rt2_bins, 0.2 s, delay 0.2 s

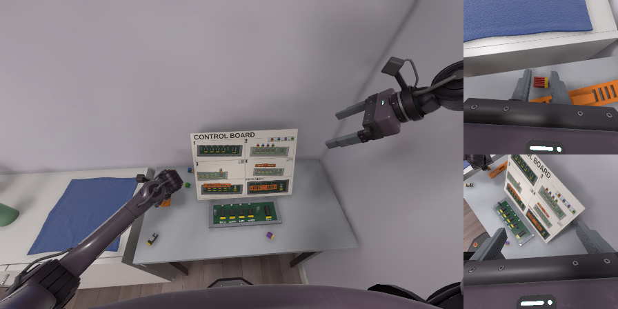R 466 -298 430, 39 52 -76, 83 -56 4, 110. L 500 311 48, 14 62 -77, 97 -23 0, 29. Base. Camera 132 -5 746, 64 -4 -77, -6 -100 0

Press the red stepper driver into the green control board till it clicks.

0 128 128 128 128 128 128 0 128 127 127 128 128 128 255 128 128 128
